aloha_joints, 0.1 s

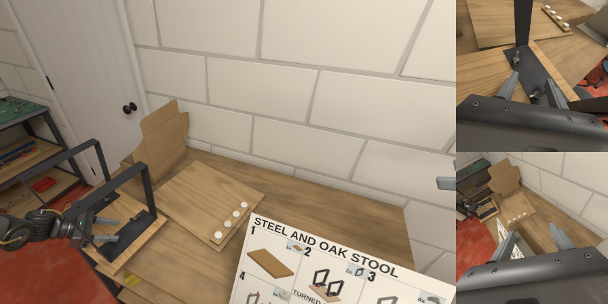R joints 133 80 -108 130 -49 12 -73, 482 -317 471, 58 58 -57, 71 -70 0, 70. L joints 59 67 -113 69 9 45 -120, 502 478 58, 43 -72 -55, -86 -51 0, 55. Torso joints 870. Base. Camera 136 16 730, 78 14 -60, 18 -98 0
[1.035, 1.175, -1.981, 1.203, 0.166, 0.793, -2.101, 0.50, 2.329, 1.404, -1.885, 2.266, -0.850, 0.203, -1.269, 0.63, 0.870, 0.000, 0.000, 0.000]

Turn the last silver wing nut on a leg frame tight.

[0.995, 1.203, -1.971, 1.166, 0.195, 0.852, -2.104, 0.51, 2.328, 1.400, -1.885, 2.265, -0.848, 0.200, -1.265, 0.63, 0.870, 0.000, 0.000, 0.000]
